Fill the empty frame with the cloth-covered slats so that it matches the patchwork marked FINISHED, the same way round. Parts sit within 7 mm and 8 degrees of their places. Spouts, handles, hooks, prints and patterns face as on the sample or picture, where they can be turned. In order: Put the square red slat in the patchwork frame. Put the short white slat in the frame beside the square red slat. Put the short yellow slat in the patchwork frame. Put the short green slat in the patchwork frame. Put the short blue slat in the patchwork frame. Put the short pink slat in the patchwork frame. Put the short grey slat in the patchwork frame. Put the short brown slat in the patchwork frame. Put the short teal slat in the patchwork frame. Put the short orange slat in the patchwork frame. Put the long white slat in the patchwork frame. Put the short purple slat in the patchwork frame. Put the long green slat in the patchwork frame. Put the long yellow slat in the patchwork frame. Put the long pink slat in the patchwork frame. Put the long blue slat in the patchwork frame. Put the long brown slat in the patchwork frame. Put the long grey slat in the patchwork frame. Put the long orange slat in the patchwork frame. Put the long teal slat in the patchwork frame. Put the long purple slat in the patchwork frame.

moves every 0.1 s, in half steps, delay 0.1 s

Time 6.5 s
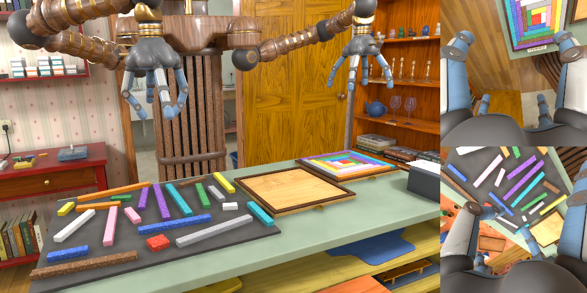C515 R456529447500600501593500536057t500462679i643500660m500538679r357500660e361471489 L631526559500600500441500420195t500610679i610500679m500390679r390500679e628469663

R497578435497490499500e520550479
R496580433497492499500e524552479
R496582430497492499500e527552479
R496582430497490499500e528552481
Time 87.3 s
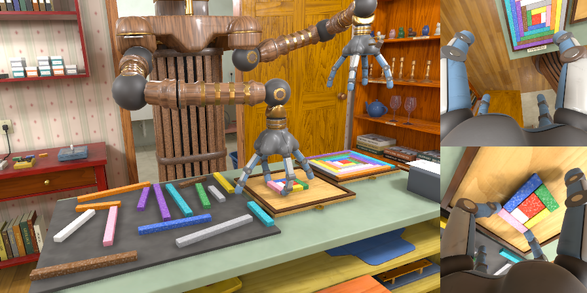C515 R537592476500600500535500406080t500450679i627500671m500550679r373500671e432516477 L631526559500600500441500420195t500610679i610500679m500390679r390500679e628469663

R496494501t500498500m500503500
R496486501t500497500m500503500
R498476501t500492500i508500495m500508500r492500495e506482498
R497470502t500488500i513500491m500512500r488500492
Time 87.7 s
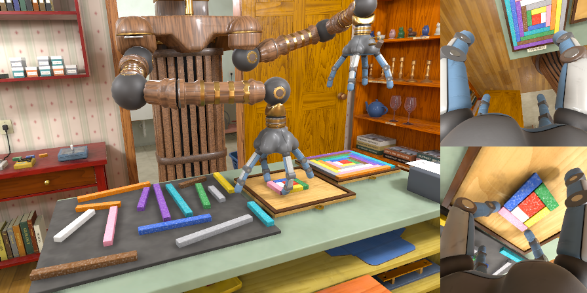C515 R536591476500600500535500406086t500447679i627500671m500553679r372500671e432516477 L631526559500600500441500420195t500610679i610500679m500390679r390500679e628469663

R487464502t500488500i514500490m500512500r487500491
R473464499i511500492r490500492
R454470497i507500494r493500494
R437480496
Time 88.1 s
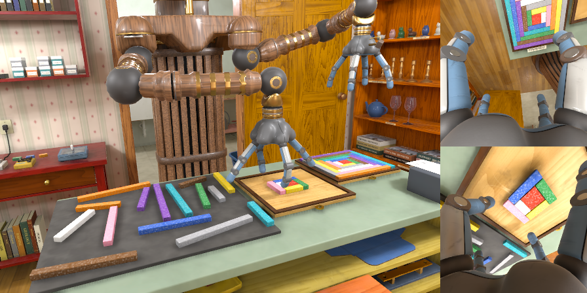C515 R533584476501600500535500406112t500434679i643500660m500565679r358500661e429511476 L631526559500600500441500420195t500610679i610500679m500390679r390500679e628469663

R421490493501498502500i502500498e435492493
R411496493
R408502492r499500499
R409506494500500500500e418508504
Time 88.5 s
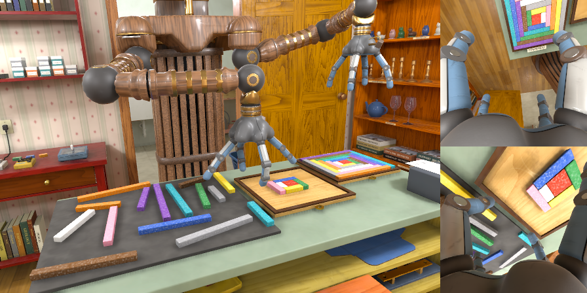C515 R516582474500600500536500407113t500434679i646500658m500566679r355500658e413510475 L631526559500600500441500420195t500610679i610500679m500390679r390500679e628469663

R416510494e422504506
R426510494e435502508
R436512495
R449512496
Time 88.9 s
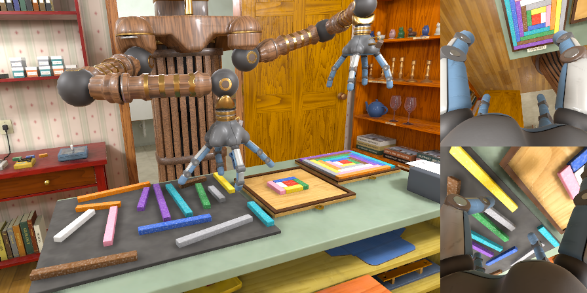C515 R499584472501600500536499407113t500434679i646500657m500566679r354500657e395511476 L631526559500600500441500420195t500610679i610500679m500390679r390500679e628469663

R460512498
R470510498
R480506499
R487502499
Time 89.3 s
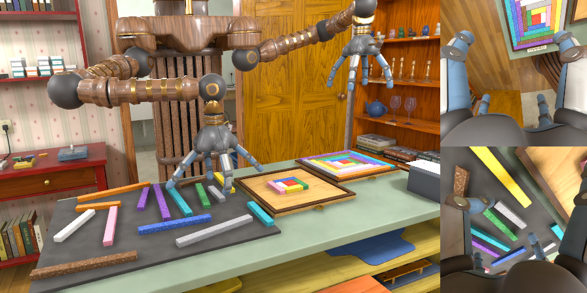C515 R491587471501600500536500407113t500434679i646500657m500566679r354500657e387513478 L631526559500600500441500420195t500610679i610500679m500390679r390500679e628469663

hold
hold
hold
R498506501500498500500
R498516501
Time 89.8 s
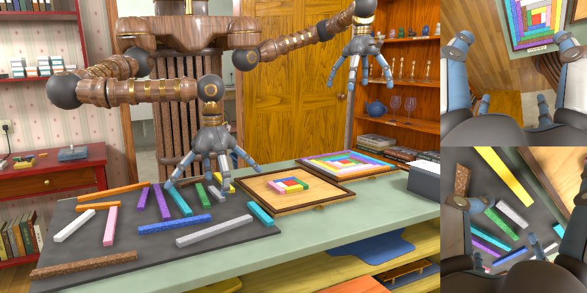C515 R490587471500600500536500407113t500434679i646500657m500566679r354500657e386514478 L631526559500600500441500420195t500610679i610500679m500390679r390500679e628469663

R498520501
R498520501
R498518501
R498512501
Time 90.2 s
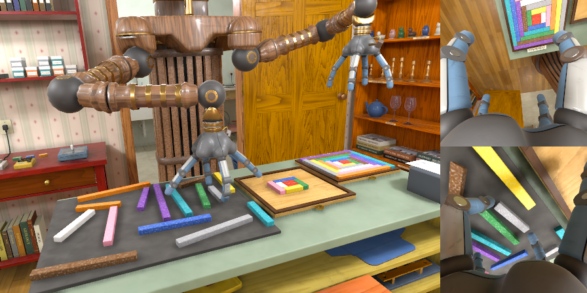C515 R490592471500600500537500407113t500434679i646500657m500566679r354500657e386516479 L631526559500600500441500420195t500610679i610500679m500390679r390500679e628469663

R497506502e506496498
R497504502e506494498
Re506500498
R498500501500500500500
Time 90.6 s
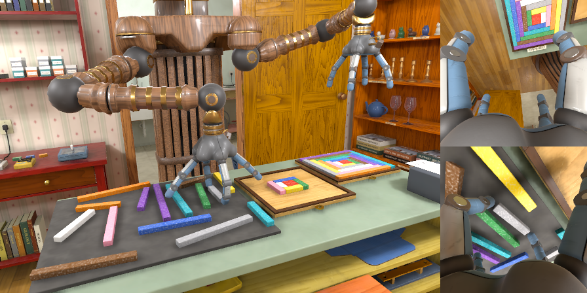C515 R490594471500600500537500407113t500434679i646500657m500566679r354500657e386516479 L631526559500600500441500420195t500610679i610500679m500390679r390500679e628469663

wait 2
Rt500506500m500495500
hold
Rt500506500m500495500
Rt500505500m500495500
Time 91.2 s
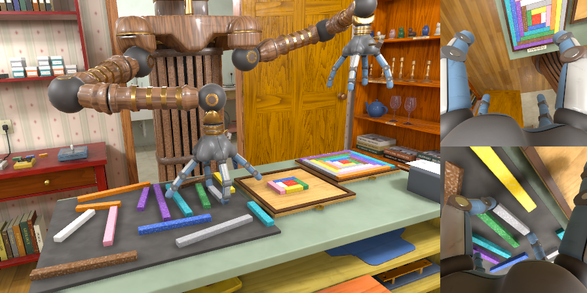C515 R490594471500600500537500407105t500438679i646500657m500563679r354500657e386516479 L631526559500600500441500420195t500610679i610500679m500390679r390500679e628469663

Rt500502500m500499500
Rt500504499i497500503m500494499r503500503
Rt500505499i493500506m500493499r505500505
Ri492500506m500492499r507500506
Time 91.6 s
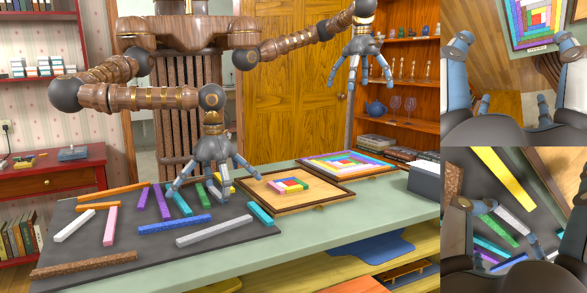C515 R490594471500600500537500407099t500442679i645500659m500561679r355500659e386516479 L631526559500600500441500420195t500610679i610500679m500390679r390500679e628469663

R497494502t500505499i492500506r508500506
R497486502i492500506r508500506
R498478501i492500505r508500506
R498470501i492500505r508500505
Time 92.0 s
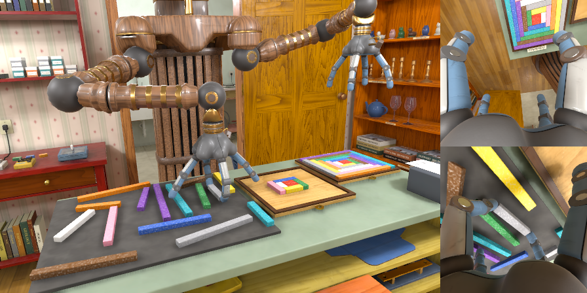C515 R490592471500600500537500407099t500442679i634500667m500560679r365500666e386516479 L631526559500600500441500420195t500610679i610500679m500390679r390500679e628469663

R501466502500498500500
R507462500500494500500
R516466499500488500500i498500501r502500501
R526474499500480500500
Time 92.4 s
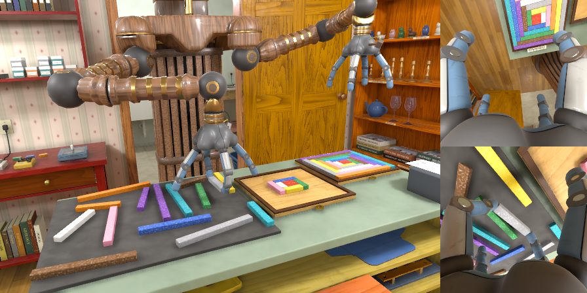C515 R492584471500600500540500408099t500442679i628500671m500560679r372500670e387512478 L631526559500600500441500420195t500610679i610500679m500390679r390500679e628469663

R536484500500474500500
R542492498500468500500e548484489
R548496496500464500500
R551496497499464498500
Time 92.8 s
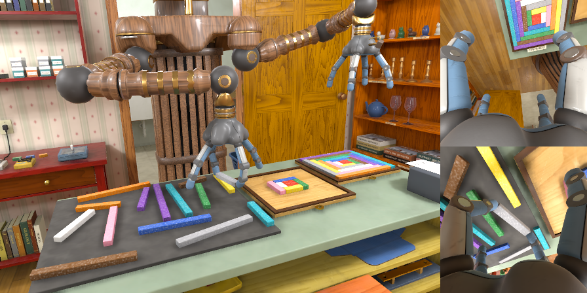C515 R500582470499600500559501419099t500442679i626500671m500560679r373500671e395509476 L631526559500600500441500420195t500610679i610500679m500390679r390500679e628469663

R552498499499466498500
R549498498499466498500
R549498498500464500500
R551498497500464500500e559494499
